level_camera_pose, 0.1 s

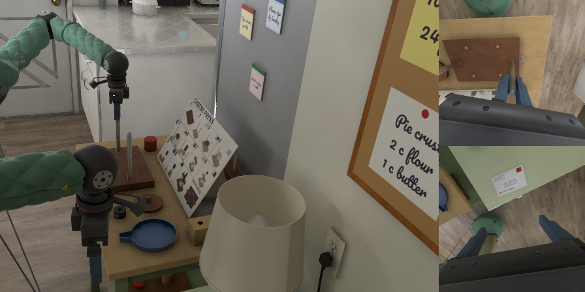R -188 664 706, 0 100 0, 17 0 -99, 110. L -323 780 1593, 0 100 0, -12 0 99, 16. Base. Camera 968, 4 48 87, 100 -9 0
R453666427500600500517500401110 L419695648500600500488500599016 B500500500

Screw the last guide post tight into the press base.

L420695648500600500536500593010
